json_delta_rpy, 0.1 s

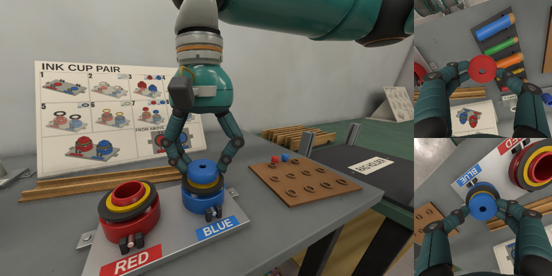R 384 -112 89, 1 -2 -100, 53 85 -1, 45, tips 0 -32 145, 12 30 146, -12 30 147. L 395 242 121, 0 1 -100, 32 95 0, 45, tips 0 31 145, 12 -31 146, -12 -31 146. Base. Head -23 20. Camera 193 -37 208, 86 -37 -34, -40 -92 0

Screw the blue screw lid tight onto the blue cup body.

{"right": {"position": {"x": 0.1, "y": 0.7, "z": -0.6}, "rotation": {"roll": 0.5, "pitch": -0.4, "yaw": -12.7}, "grip": 0.23, "index": {"index_x": 0.0, "index_y": -1.3, "index_z": -1.2}, "middle": {"middle_x": 0.0, "middle_y": -1.2, "middle_z": -1.2}}, "left": {"grip": 0.24}}
